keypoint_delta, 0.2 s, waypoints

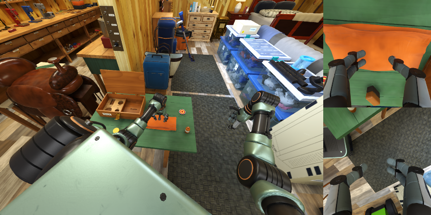R 431 569 352, -9 99 11, 55 -4 83, 44, tips 0 -31 145, 12 30 147, -12 31 147. L -5 716 479, 1 100 3, -100 0 9, 52, tips 0 35 146, 12 -34 147, -12 -34 147. Base. Camera 758, 1 77 64, 100 -1 0

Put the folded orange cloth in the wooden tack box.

R500500500502500504497500496t500500500i500500500m500501500 L499518502497500493506500492t500501500i500500500m500499500 B500500500
